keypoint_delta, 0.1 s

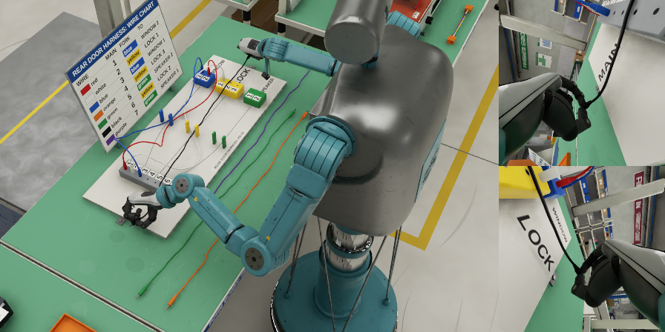R -5 1396 1687, 5 81 58, -86 -26 44, 0, tips 18 36 106, 19 56 108, 7 45 63. L -332 1400 961, -38 83 -39, 89 22 -39, 0, tips 16 -37 105, 22 -55 108, 6 -45 63. Base. Camera 1443, -1 77 64, 100 1 0

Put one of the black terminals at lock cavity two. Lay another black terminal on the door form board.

R500489496487509488495511485t500507496i501494496m500500500 L513499498513505503512506502t503487493i500514491m500500500 B500500500
